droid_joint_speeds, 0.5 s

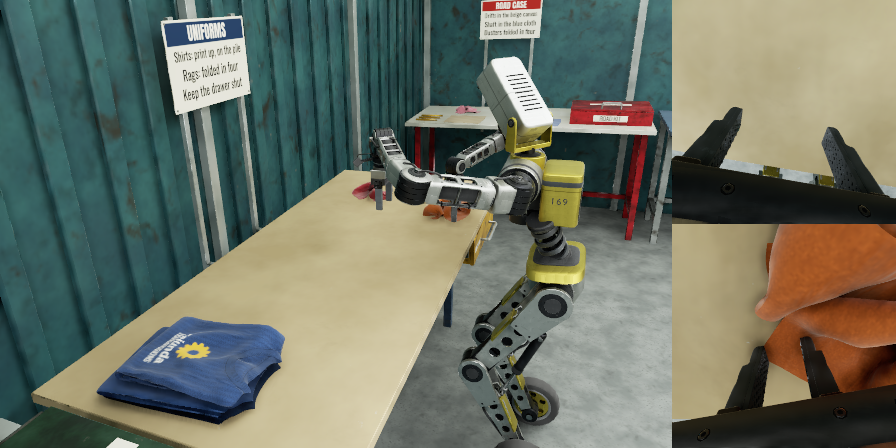R joints 92 72 -108 131 80 -78 46, 317 -267 833, 0 0 -100, 25 -97 0, 33. L joints 104 38 -84 94 102 -103 58, 453 159 1031, 0 0 -100, -1 -100 0, 80. Torso joints 355. Base. Camera -102 1711 1620, 40 -84 -37, -91 -41 -5

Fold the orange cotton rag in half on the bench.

[0.00, 0.03, 0.00, 0.00, 0.00, 0.00, -0.03, 0.81, 0.00, 0.00, 0.00, 0.00, 0.00, 0.00, 0.00, 0.27, 0.000, 0.000, 0.000, 0.000]
